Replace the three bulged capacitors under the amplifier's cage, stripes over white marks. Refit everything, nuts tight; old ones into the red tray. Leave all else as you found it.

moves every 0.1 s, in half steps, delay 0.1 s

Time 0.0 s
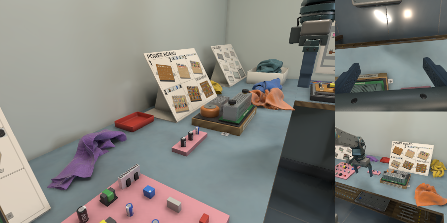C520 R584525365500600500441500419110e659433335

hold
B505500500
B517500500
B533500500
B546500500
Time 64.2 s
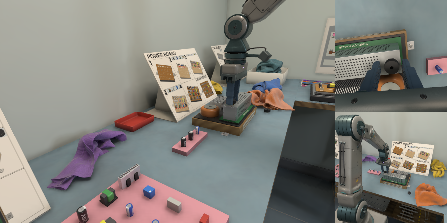C520 R556550407500600500429500430037e614439366

R500500500499616502500
R500500500499618502500
R500500500500618500500
R500500500500618500500
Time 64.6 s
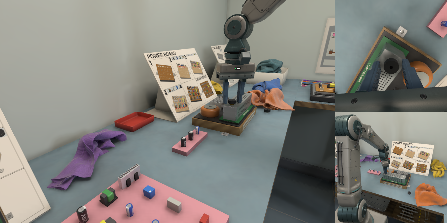C520 R556550407500600500400500509037e612440363

R500500500500618500500
R500500500500618500500
R500500500500616500500
R500500500500616500500
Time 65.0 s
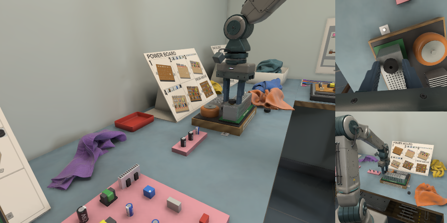C520 R556550407500600500443500582037e610440359

R502500501500618500500
R500500500500618500500
R500500500499618502500e480508471
R500500500500602500500e473512463
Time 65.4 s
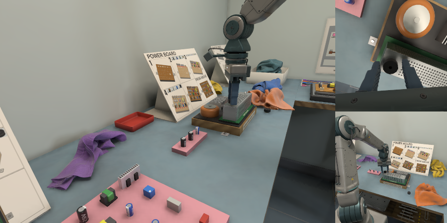C520 R556550407500600500526500597037e607441355

R500500500500558500500
R500500500500520500500
hold
hold
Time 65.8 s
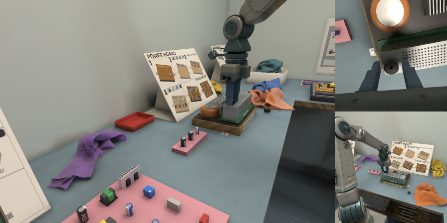C520 R556550407500600500568500574037e603443350

R500500500500498500479
R500500500
hold
hold
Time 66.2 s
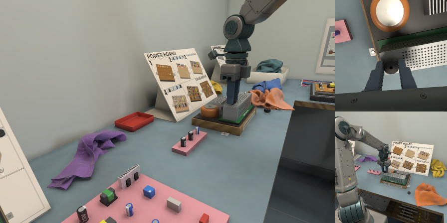C520 R556550407500600500567500574025e603443350

R502500501500486500500
R502500501500442500500
R502500501500402500500
R502500501500384500500
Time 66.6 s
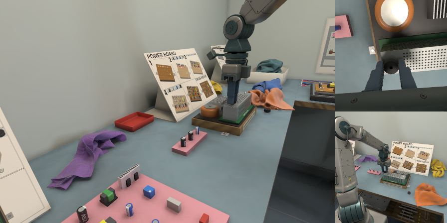C520 R556550407500600500553500585025e604442352

R502500501500382500500
R502500501502382501500
R502500501502382501500
R502500501500382500500
